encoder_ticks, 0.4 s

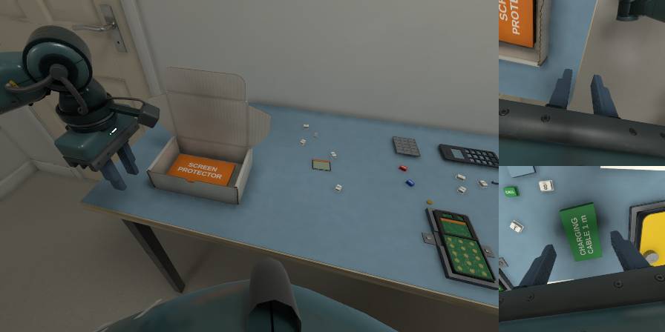R joints 76 91 -84 75 -88 82 -8, 350 -640 57, 1 0 -100, -14 -99 0, 79. L joints 79 62 -69 122 -88 103 -41, 377 254 139, -1 1 -100, -99 17 1, 28. Torso joints 331. Base. Head 4 46. Camera 110 6 460, 69 5 -72, 7 -100 0
2918,3079,1088,2901,1051,2977,1958,79,2952,2751,1260,3433,1045,3220,1586,28,331,0,0,2048,2095,2571

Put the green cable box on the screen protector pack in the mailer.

2885,3075,1066,2896,1066,2924,1955,76,2952,2751,1260,3433,1045,3220,1586,28,331,0,0,2048,2095,2571
